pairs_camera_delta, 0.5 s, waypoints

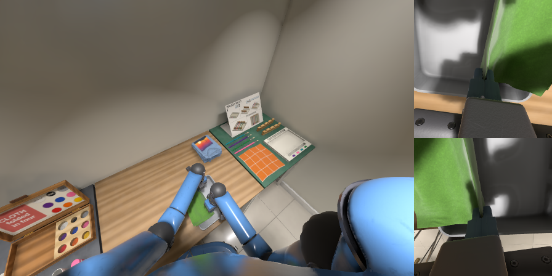R 25 410 798, -12 73 67, 83 -30 47, 3. L -54 322 879, -3 69 72, -84 37 -40, 4. Base. Camera 945, 0 -68 -74

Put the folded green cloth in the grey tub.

R: position x=+25 y=+5 z=+30 rotation rx=+0.0 ry=-0.4 rz=+0.3 grip=-3 | L: position x=+26 y=+4 z=+30 rotation rx=+1.3 ry=+0.9 rz=-1.2 grip=-4 | base forward=-1 left=+0 turn_left=+0.0
